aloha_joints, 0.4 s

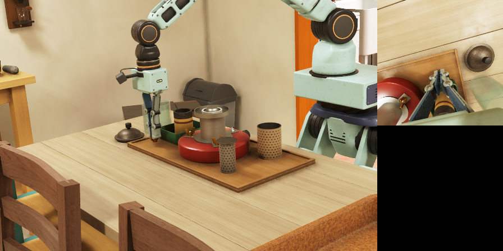R joints 19 47 3 78 -1 55 -16, 598 -174 47, 0 1 -100, -1 -100 -1, 3. Torso joints 349. Base. Camera 1494 1187 547, -57 -77 -29, -79 61 -7
[0.332, 0.828, 0.046, 1.360, -0.024, 0.953, -0.275, 0.02, 0.349, 0.000, 0.000, 0.000]

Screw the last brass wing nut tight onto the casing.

[0.415, 0.652, 0.218, 1.493, -0.143, 0.994, -0.853, 0.00, 0.349, 0.000, 0.000, 0.000]
